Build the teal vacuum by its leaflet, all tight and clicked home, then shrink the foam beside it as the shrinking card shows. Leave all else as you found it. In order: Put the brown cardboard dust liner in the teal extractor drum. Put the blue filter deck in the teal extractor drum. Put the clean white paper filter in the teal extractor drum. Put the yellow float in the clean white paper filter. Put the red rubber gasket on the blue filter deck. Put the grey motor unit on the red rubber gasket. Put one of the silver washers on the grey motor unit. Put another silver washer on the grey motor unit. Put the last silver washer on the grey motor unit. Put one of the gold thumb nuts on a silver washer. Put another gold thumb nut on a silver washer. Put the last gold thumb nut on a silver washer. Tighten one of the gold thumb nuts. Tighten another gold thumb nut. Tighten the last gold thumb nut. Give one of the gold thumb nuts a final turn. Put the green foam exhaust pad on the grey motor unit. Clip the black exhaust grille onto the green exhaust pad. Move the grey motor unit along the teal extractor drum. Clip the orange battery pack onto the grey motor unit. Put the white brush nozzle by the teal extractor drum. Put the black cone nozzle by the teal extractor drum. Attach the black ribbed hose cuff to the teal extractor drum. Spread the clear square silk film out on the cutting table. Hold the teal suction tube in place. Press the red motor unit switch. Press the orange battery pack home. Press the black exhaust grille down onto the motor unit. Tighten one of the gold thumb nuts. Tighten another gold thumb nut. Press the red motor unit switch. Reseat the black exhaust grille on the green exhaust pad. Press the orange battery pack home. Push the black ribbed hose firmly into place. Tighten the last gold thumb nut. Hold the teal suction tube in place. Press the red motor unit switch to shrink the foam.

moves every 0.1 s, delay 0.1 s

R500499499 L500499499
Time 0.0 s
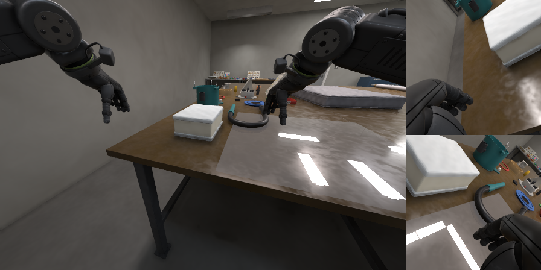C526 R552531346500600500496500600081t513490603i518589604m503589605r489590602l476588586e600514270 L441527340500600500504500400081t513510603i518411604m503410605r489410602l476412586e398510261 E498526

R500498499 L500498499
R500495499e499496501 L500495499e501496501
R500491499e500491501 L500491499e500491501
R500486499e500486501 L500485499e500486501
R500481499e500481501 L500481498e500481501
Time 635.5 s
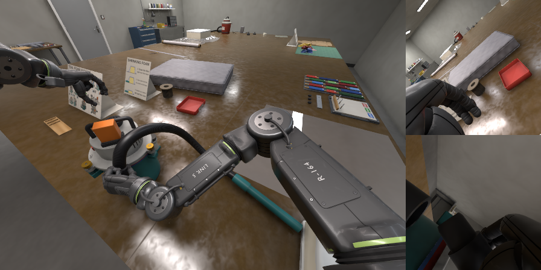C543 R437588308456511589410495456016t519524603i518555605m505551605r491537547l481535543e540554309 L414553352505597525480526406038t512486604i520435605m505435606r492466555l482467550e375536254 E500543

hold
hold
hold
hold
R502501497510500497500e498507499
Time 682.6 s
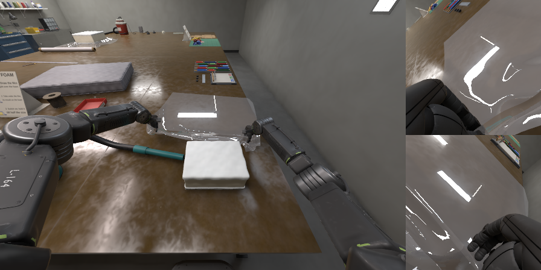C543 R564639391500600500501500600040t513513604i518567606m504563605r489561602l477560592e581590294 L435622392500600500499500400000t513469606i514459605m504460606r489462602l477460592e411553301 E500543

Rt500505500i500494500m500495500r500495500l500495500
R500500498t500505500i500494500m500495500r500495500l500495500
Rt500505500i500494500m500495500r500495500l500495500
Rt500505500i500494500m500495500r500495500l501495500
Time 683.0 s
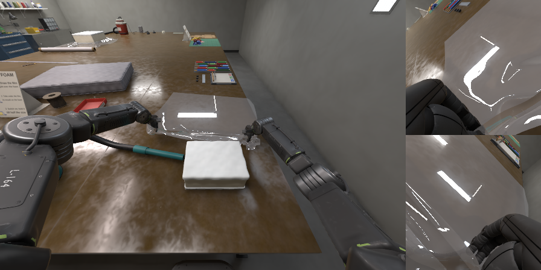C543 R564639391500600500501500600028t513518605i518561606m504557605r489555602l476554592e581590294 L435622392500600500499500400000t513469606i514459605m504460606r489462602l477460592e411553301 E500543

Rt500505500i500494500m500495500r500495500l501494500
Rt500505500i500493500m500495500r500494500l500495500
R501500498t500505500i500493500m500495500r500494500l500495500
Rt500505500i500493499m500495500r500494500l500495500
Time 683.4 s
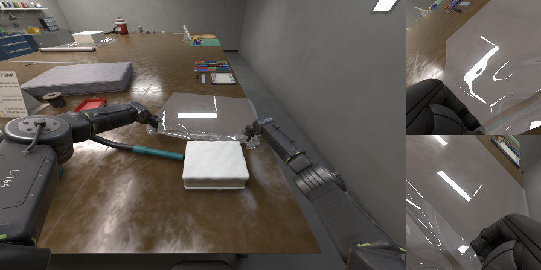C543 R564639391500600500501500600017t513523605i518554606m504551605r489549602l477548592e581590294 L435622392500600500499500400000t513469606i514459605m504460606r489462602l477460592e411553301 E500543

Rt500506500i500493499m500495500r500494500l500494500
Rt500506500i500493500m500495500r500494500l500495500
Rt499506500i500495500m500495500
R500500499t499507500i500494499m500495500r500497499
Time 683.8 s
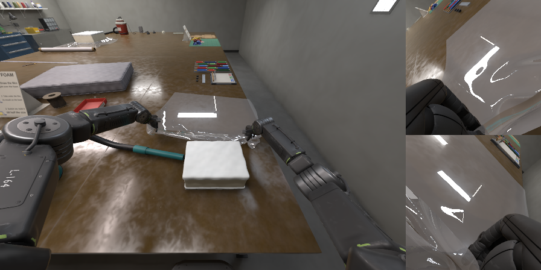C543 R564639391500600500501500600004t513529605i518546606m504545605r489541603l476541592e581590294 L435622392500600500499500400000t513469606i514459605m504460606r489462602l477460592e411553301 E500543

Rt500507499i500493498m500495500
R500500499t500508499m500496500
Rt500509498i499496499m500498499
Rt501516495i499493498m500496498
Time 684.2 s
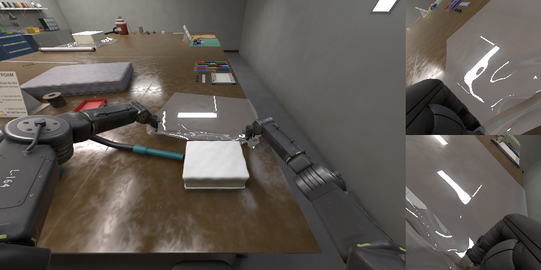C543 R564639391500600500501500600000t513530606i518543606m503541606r489538602l477540592e581590294 L435622392500600500499500400000t513469606i514459605m504460606r489462602l477460592e411554301 E500543

Rt501522492i498490496m500494497
Rt502522492i499489496
hold
hold
R501496498t502523492m502493497
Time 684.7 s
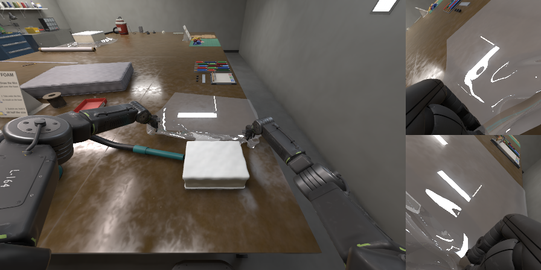C543 R564639391500600500501500600000t512531606i519543606m502541606r489538602l477540592e581590294 L435622392500600500499500400000t513469606i514459605m504460606r489462602l477460592e411554301 E500543

R501491498e503494502
R500484499i497489496m502492496
R500478499
R500473498
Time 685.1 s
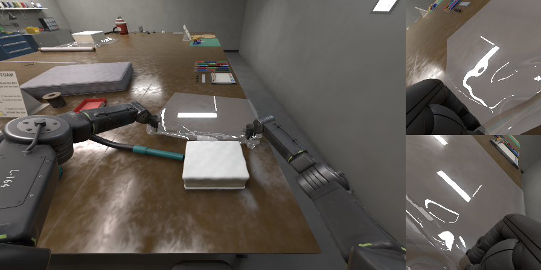C543 R564636391500600500501500600000t512531606i517543606m503542607r489539602l477540592e582588294 L435622392499600500499500400000t513469606i514459605m504460606r489462602l477460592e411553301 E500543

R500470498
R500469498
R500470499
R500478499
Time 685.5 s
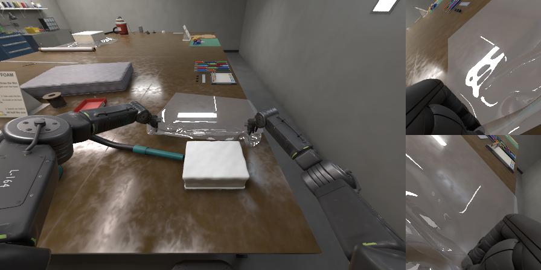C543 R564626391500600500501500600000t512531606i516543606m504542607r489539602l477540592e585586294 L435622392500600500499500400000t513469606i514459605m504460606r489462602l477460592e411553301 E500543

R500488498
hold
hold
hold
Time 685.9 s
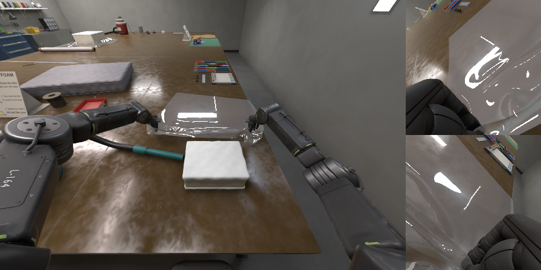C543 R564622391500600500501500600000t512531606i516543606m504542607r489539602l477540592e586584295 L435622392500600500499500400000t513469606i514459605m504460606r489462602l477460592e411553301 E500543

R500499499
hold
hold
hold
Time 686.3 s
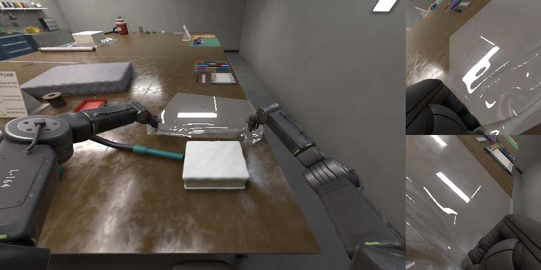C543 R564622391500600500501500600000t512531606i516543606m504542607r489539602l477540592e586584295 L435622392500600500499500400000t513469606i514459605m504460606r489462602l477460592e411553301 E500543

hold
hold
hold
hold
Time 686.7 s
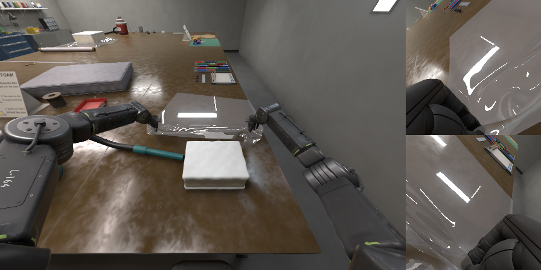C543 R564622391500600500501500600000t512531606i516543606m504542607r489539602l477540592e585584295 L435622392500600500499500400000t513469606i514459605m504460606r489462602l477460592e411553301 E500543

hold
hold
hold
hold
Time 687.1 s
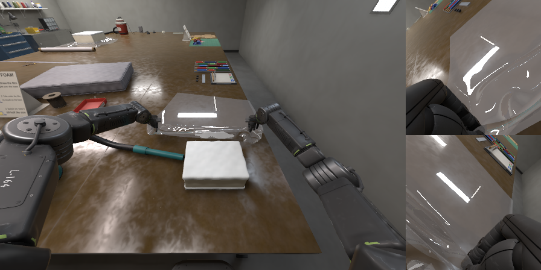C543 R564622391500600500501500600000t512531606i516543606m504542607r489539602l477540592e585584295 L435622392500600500499500400000t513469606i514459605m504460606r489462602l477460592e411553301 E500543

hold
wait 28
R499484500 L501483494e498489499
R498469502 L501468490e492477494
R497458503 L502456487e489472492
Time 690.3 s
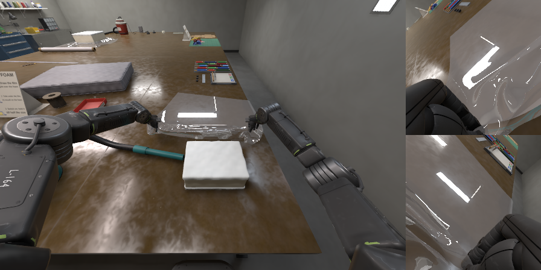C543 R564621391500600500501500600000t512531606i516543606m504542607r489539602l477540592e585583295 L435621392499600500499500400000t513469606i514459605m504460606r489462602l477460592e411552301 E500543

R497455503 L502453486
R497455503 L502453484
R498455503 L503454481
R498455499e499475508 L504457475
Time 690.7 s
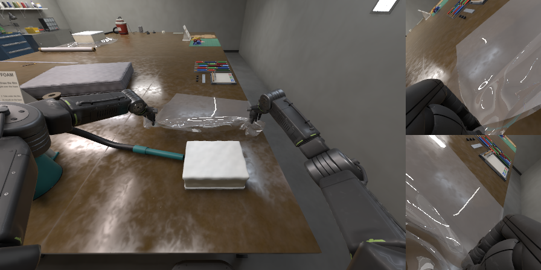C543 R563605393500600500501500600000t512531606i516543606m504542607r489539602l477540592e585575299 L436604387499600500499500400000t513469606i514459605m504460606r489462602l477460592e404540296 E500543

R499456493e507473504 L506461467
R501461485e517474497 L507469458
R503467477e523477493 L508477451
R505476471e530480485 L509483448
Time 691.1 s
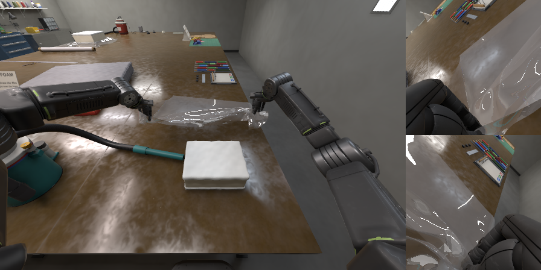C543 R563592391500600500501500600000t512531606i516543606m504542607r489539602l477540592e588569299 L438593378499600501499501400000t513469606i514459605m504460606r489462602l477460592e399535290 E500543

R505482467e532481482 L509486447
R506487465e532483479 L509488446
R506490464e530481479 L509489446
R506490464e528480478 L509489446
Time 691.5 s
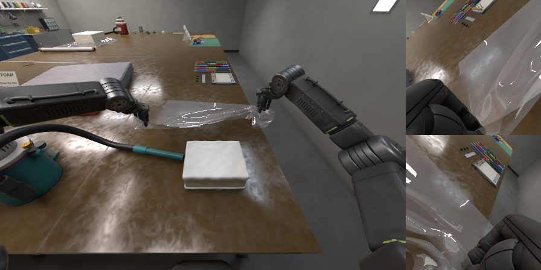C543 R564585382500600501501499600000t512532606i516543606m504542607r489539602l477540592e599562293 L440587361499600501499501400000t513469606i514459605m504460606r489462602l477460592e390531280 E500543

R506491463e527478477 L509489446
R506490463e524479477 L509489446
R506490463 L509489448
R506490464e520479474 L506492463
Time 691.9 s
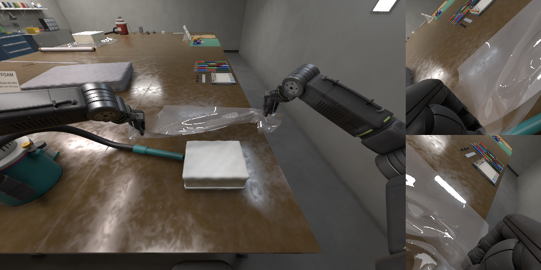C543 R566581370500600501501499600000t512532606i516543606m504542607r489539602l477540592e609555285 L443583343499600501499501400000t513469606i514459605m504460606r489462602l477460592e384530271 E500543

R506491466e519478474 L503496480
R504494476e512481482 L501499493
R502497487e505492492
hold
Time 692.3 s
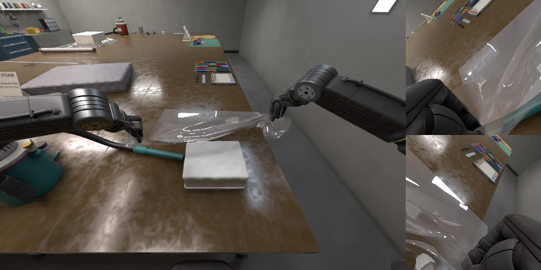C543 R568578359500600501501499600000t512532606i516543606m504542607r489539602l477540592e615549277 L445582334499600500499500400000t513469606i514459605m504460606r489462602l477460592e382531268 E500543

hold
hold
hold
hold
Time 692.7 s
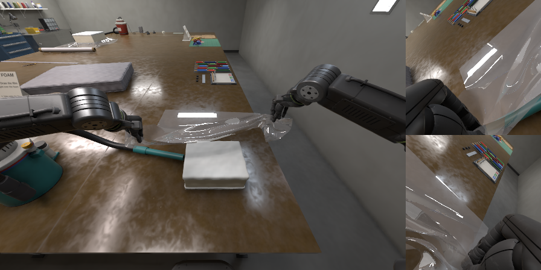C543 R568578358500600500501500600000t512532606i516543606m504542607r489539602l477540592e616548276 L445582334499600500499500400000t513469606i514459605m504460606r489462602l477460592e382531267 E500543

B497500500
B487500500
B474500500
B462500500
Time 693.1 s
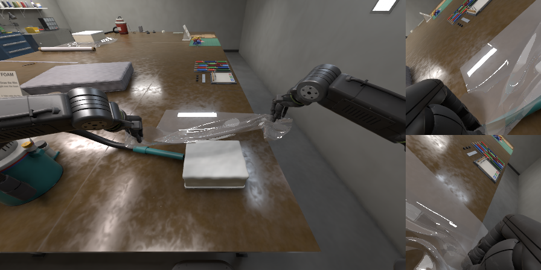C543 R568579357500600500501500600000t512532606i516543606m504542607r489539602l477540592e616548274 L445582333499600499499499400000t513469606i514459605m504460606r489462602l477460592e382531266 E500543

B452500501
B444499501
B439499500
B438500500
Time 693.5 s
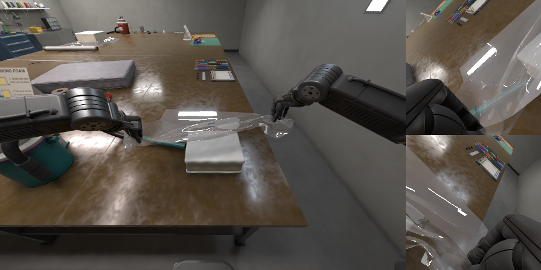C543 R568578357500600500501500600000t512532606i516543606m504542607r489539602l477540592e616548275 L445582333500600500499500400000t513469606i514459605m504460606r489462602l477460592e382531267 E500543

B441500500
B447500500
B456500501
B466500501
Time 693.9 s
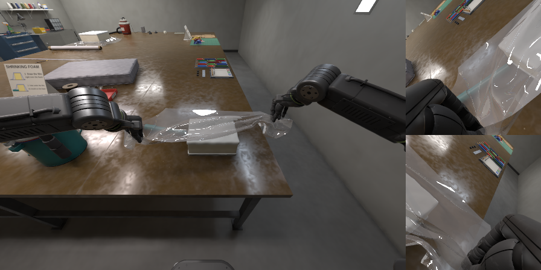C543 R568578358500600500501500600000t512532606i516543606m504542607r489539602l477540592e615548277 L445582334499600500499500400000t513469606i514459605m504460606r489462602l477460592e382531269 E500543

B479500500
hold
hold
B500500500
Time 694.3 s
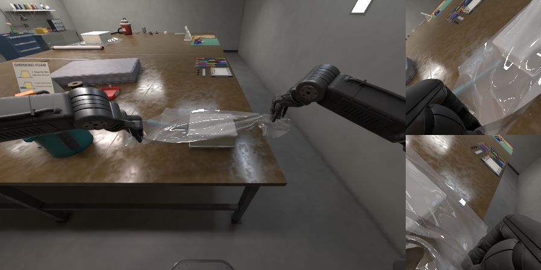C543 R568578359500600501501499600000t512532606i516543606m504542607r489539602l477540592e615548278 L445582335499600500499500400000t513469606i514459605m504460606r489462602l477460592e382531270 E500543

hold
hold
hold
hold
